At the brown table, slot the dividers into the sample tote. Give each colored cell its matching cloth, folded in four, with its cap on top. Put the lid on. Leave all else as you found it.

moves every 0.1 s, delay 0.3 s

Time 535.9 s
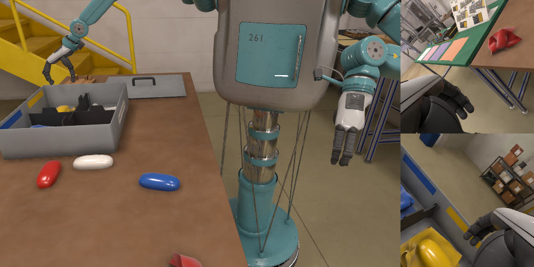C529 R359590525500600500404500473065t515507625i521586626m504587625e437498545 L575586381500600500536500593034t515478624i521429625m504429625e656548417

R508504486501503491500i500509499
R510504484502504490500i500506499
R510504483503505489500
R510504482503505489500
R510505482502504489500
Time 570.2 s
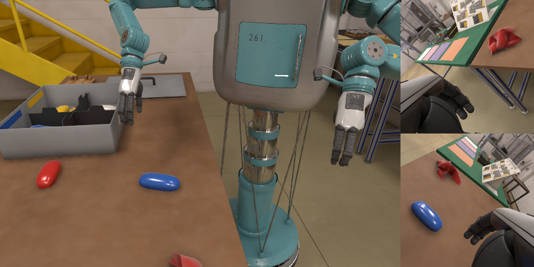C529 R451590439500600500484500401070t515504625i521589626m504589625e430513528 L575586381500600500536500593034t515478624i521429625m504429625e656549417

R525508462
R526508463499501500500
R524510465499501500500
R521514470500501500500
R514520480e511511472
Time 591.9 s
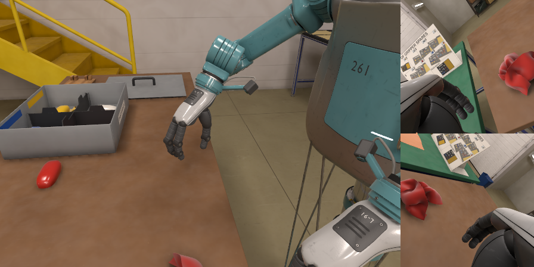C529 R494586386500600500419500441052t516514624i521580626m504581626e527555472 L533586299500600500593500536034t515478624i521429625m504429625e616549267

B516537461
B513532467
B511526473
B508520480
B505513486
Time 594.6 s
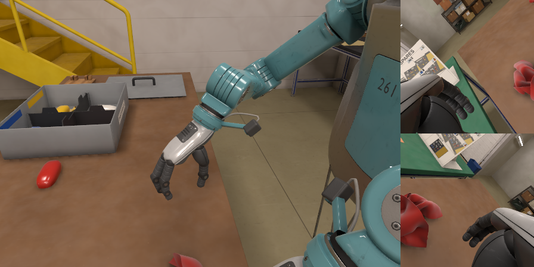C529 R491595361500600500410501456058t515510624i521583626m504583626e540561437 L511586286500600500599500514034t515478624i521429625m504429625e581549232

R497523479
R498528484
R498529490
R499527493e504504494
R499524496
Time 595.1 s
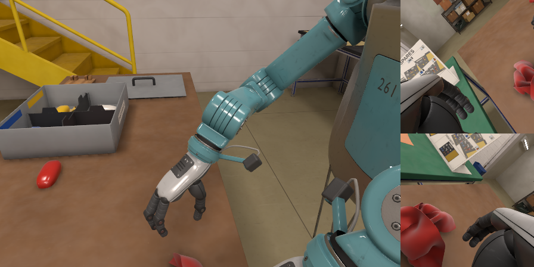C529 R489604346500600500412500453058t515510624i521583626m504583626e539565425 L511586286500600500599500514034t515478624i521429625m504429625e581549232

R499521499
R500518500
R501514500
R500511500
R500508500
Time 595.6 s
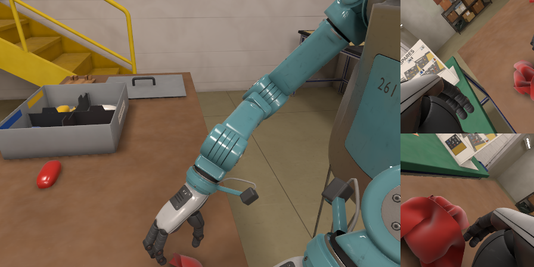C529 R488618343500600500411500453058t515510624i521583626m504583626e542568420 L511586286500600500599500514034t515478624i521429625m504429625e581549232

hold
hold
hold
Rt500505500i500495500m500495500
hold
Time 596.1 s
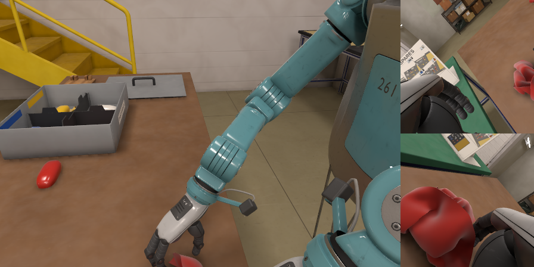C529 R488623343500600500411500453058t515510624i521583626m504583626e543569420 L511586286500600500599500514034t515478624i521429625m504429625e581549232

Rt500505500i500495500m500495500
Rt500504500i500495500m500495500
Rt500504500i500495500m500495500
Rt500504500i500494500m500495500
Rt500504500i500494500m500495500
Rt500504500i500494500m500494500
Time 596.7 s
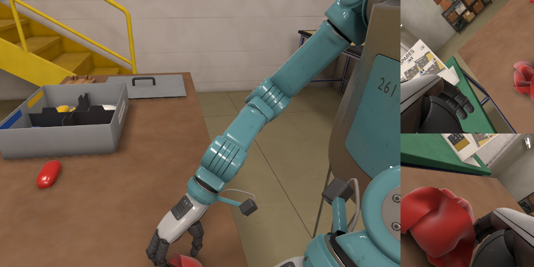C529 R488623343500600500411500453046t515516624i521577626m504577626e543569420 L511586286500600500599500514034t515478624i521429625m504429625e581549232

Rt500504500i500494500m500494500
Rt500504500i500494500m500494500
Rt499504500i500494500m500494500
Rt499504500i500494500m500494500
Rt500505500i500494500m500494500
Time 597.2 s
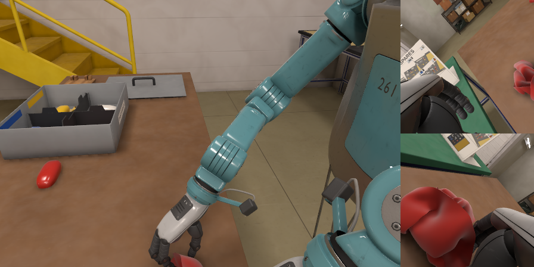C529 R488623343500600500411500453032t516521624i521567626m504568626e543569420 L511586286500600500599500514034t515478624i521429625m504429625e581549232

Rt500505500i500494500m500494500
Rt500505500i500494500m500494500
Rt500505500i500493500m500494500
Rt500505500i500493500m500494500
Rt500505500i500493499m500494500
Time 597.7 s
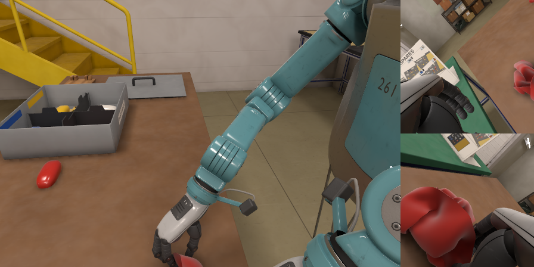C529 R488623343500600500411500453016t515528624i521558626m504559626e543569420 L511586286500600500599500514034t515478624i521429625m504429625e581549232

Rt500505500i500494498m500494499
Rt500506500m500495499
Rt500506500
Rt500507499
Rt500508499
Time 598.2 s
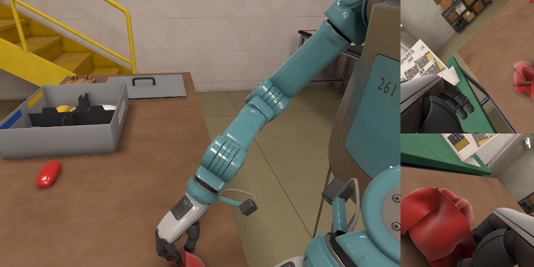C529 R488623343500600500411500453000t515535625i521548625m504550626e543569420 L511586286500600500599500514034t515478624i521429625m504429625e581549232

Rt500507498i499498499
Rt501513495i498493497m500496498
Rt502520492i498488495m500493496
Rt502522491i498486494
Rt502521492
hold
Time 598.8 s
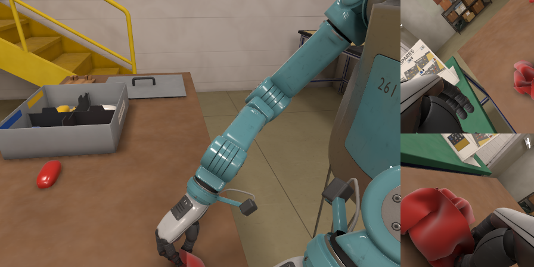C529 R488623343500600500411500453000t515538625i521550625m504548626e543569420 L511586286500600500599500514034t515478624i521429625m504429625e581549232

hold
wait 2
R500498501
R500495501499499501500
R500492502
R500490502499500501500
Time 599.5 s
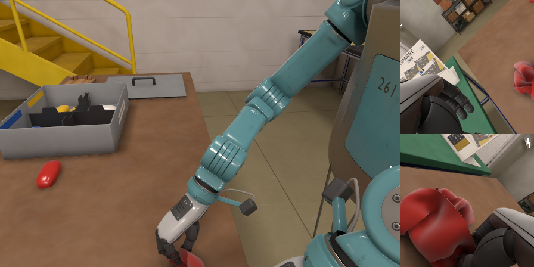C529 R488623343500600500411500453000t513539624i518550625m503547625e543569420 L511586286500600500599500514034t515478624i521429625m504429625e581549232

R500486503499501502500
R500484504499500502500
R500481506499500502500
R500480508499501502500
R501480510499501503500
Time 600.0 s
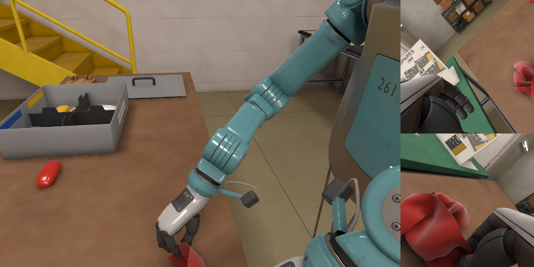C529 R488618344498600499412497453000t513539625i518550625m503547625e543569422 L511586286500600500599500514034t515478624i521429625m504429625e581549232

R501481512499501503500
R501481514499502502500
R501482515499502502500
R501482514498502502500
R500482515498502503500e499494516
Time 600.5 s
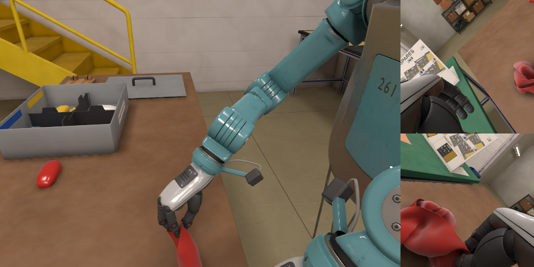C529 R489608348493600497411492454000t513539625i518550625m503547625e543567428 L511586286500600500599500514034t515478624i521429625m504429625e581549232

R500481515499502503500
R500482514499502502500
R501484513499502502500
R501486512499502502500
R501488510
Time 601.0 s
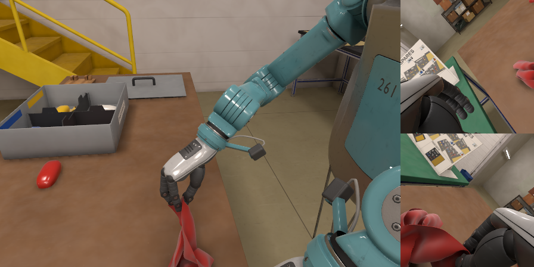C529 R489598356488599494410487458000t513539625i518550625m503547625e544565437 L511586286500600500599500514034t515478624i521429625m504429625e581549232

R500490508500501501500
R500492505500501501500
R500495504500501501500
R500497502
hold
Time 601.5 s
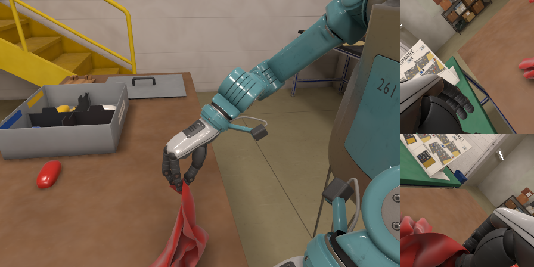C529 R489591362485599493410484460000t513539625i518550625m503547625e545563442 L511586286500600500599500514034t515478624i521429625m504429625e581549232

R500500500
hold
hold
hold
hold
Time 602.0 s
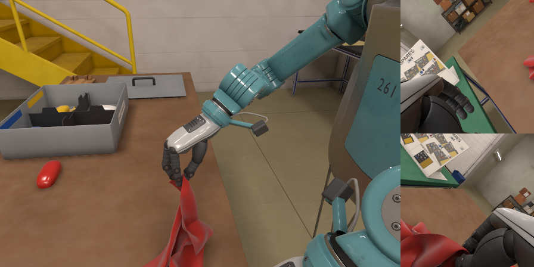C529 R489590363484598493409483461000t513539625i518550625m503547625e545563443 L511586286500600500599500514034t515478624i521429625m504429625e581549232

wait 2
R500498501 L500500502500501501500t500506500i500494500m500494500
R499496502 L500500505500502501500t500509500i500491500m500491500
R499493503499501501500 L501501508500504501500
R499491504 L501501510500505502500
R499488505499501501500 L501502513500506503500
R498486506499501502500 L501502515500507504500
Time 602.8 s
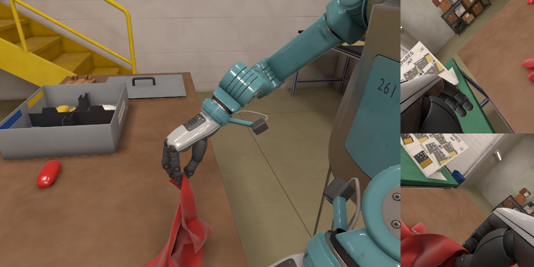C529 R489589363484598493409483461000t513539625i518550625m503547625e545562443 L511586287499600500599501512047t515484624i521422625m504422626e581549232

R498484508499502502500 L501502518500508504500
R498482509499502502500 L502502520501509505500
R497481509500502502500 L502503522501510505500
R498481509500502502500 L502503521500510505500
R497481509499502502500 L501503522500509505500
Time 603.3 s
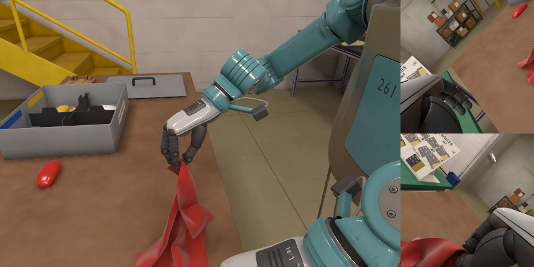C529 R488581366481598492409479464000t513539625i518550625m503547625e544561445 L511587295493600500600507499052t515487624i521420625m504420625e581551234

R497481510499502502500 L501503522501509505500
R497482511e497489509 L502502523501510505500
R497482511500501501500e497488509 L502502524501510505500
R497482511500501501500e497490508 L501502525501509506500
R497483511499501501500e498491508 L500503525502509506500
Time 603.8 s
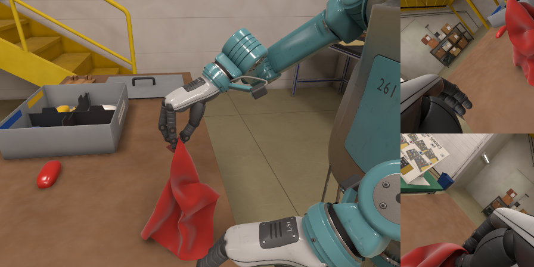C529 R487571371477597491409475467000t513539625i518550625m503547625e543557448 L512588306484599503597516482052t515487624i521420625m504420625e581555237

R497484510499501501500 L500502523502508505500
R497485509500501501500 L501502520502507504500
R498489508500501501500 L501501517501506504500
R499491506 L501501514501505503500
R499493505 L500501511501504503500
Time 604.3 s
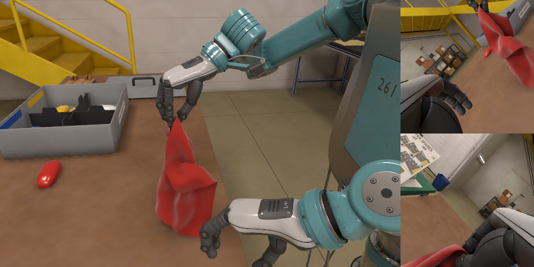C529 R485563377475596491409473469000t513539625i518550625m503547625e542552453 L512589319476597509591526468052t515487624i521420625m504420625e579559241

R499495503 L500501507501503502500
R499497502500501500500 L500500503
L500500501
R500500500
hold
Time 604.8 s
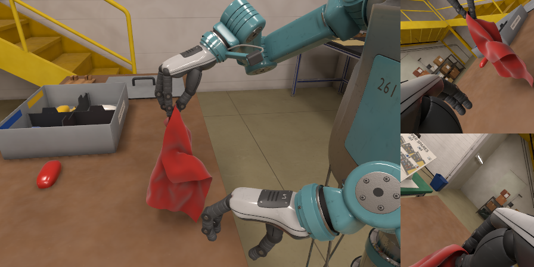C529 R485559380474596491409473470000t513539625i518550625m503547625e542549455 L512590325472595512587531461052t515487624i521420625m504420625e579562244

hold
hold
hold
hold
hold
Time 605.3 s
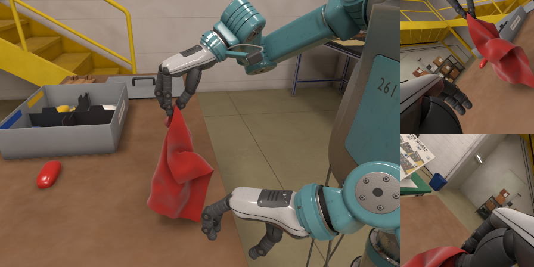C529 R484559380474596491408473471000t513539625i518550625m503547625e541549455 L512590325472595513587531461052t515487624i521420625m504420625e579562244

hold
hold
hold
hold
hold
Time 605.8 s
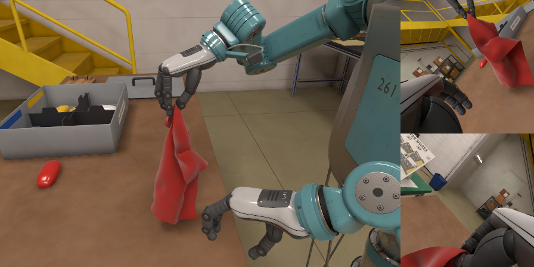C529 R484559380474596491408473471000t513539625i518550625m503547625e541549455 L512590325472595513587531461052t515487624i521420625m504420625e579562244

hold
hold
hold
hold
hold
